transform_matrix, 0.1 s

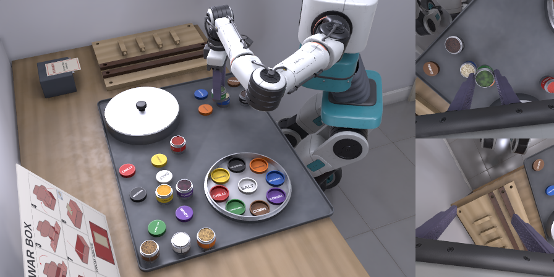R 514 -107 253, 0 0 -100, 0 100 0, 128. L 359 272 97, 1 -1 -100, -2 100 -1, 44. Base. Camera 100 1378 983, 19 -69 -69, -97 -25 -1
right matrix: -1.000 0.000 0.000 0.514 0.000 1.000 0.002 -0.107 0.000 0.002 -1.000 0.253; gripper: 0.128
left matrix: -1.000 -0.016 0.006 0.359 -0.016 1.000 -0.007 0.272 -0.006 -0.007 -1.000 0.097; gripper: 0.044
base: 0.000 0.000 0.000

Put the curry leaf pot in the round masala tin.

right matrix: -1.000 0.000 0.001 0.514 0.000 1.000 0.001 -0.107 -0.001 0.001 -1.000 0.253
left matrix: -1.000 -0.017 0.002 0.341 -0.017 1.000 -0.001 0.322 -0.002 -0.001 -1.000 0.097; gripper: 0.034
